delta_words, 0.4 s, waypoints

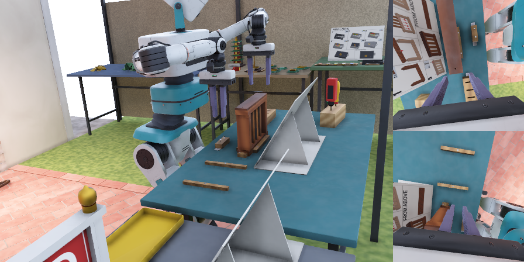R 58 385 1375, 0 100 0, -89 0 45, 24. L 258 326 1641, 0 100 -2, -89 1 45, 66. Base. Camera 577, -2 31 95, 100 8 0

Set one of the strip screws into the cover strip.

R right 19 down 72 away 147 tipaway 0 L right 66 up 10 away 151 tipaway 1 B500500500
